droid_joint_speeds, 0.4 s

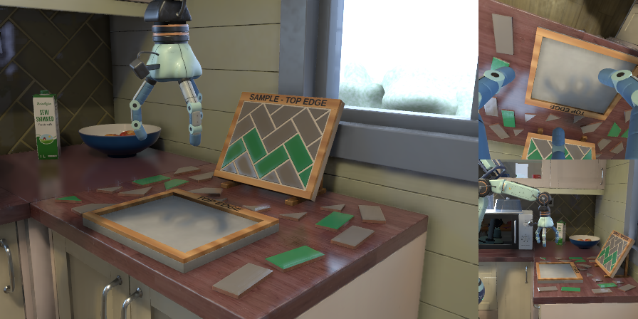R joints -2 4 91 1 72 -88, 448 18 230, 6 3 -100, 2 100 3, 107, tips 0 -64 147, 52 30 147, -52 30 147. Torso joints 232. Base. Camera 86 -689 359, 56 80 -22, 82 -57 1

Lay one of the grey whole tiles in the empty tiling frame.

[0.42, 0.05, 0.17, 0.25, -0.41, -0.45, 0.46, 0.000, 0.026, 0.000, -0.031, -0.018, 0.000, 0.031, -0.018, 0.000, 0.000, 0.000, 0.000, 0.000]
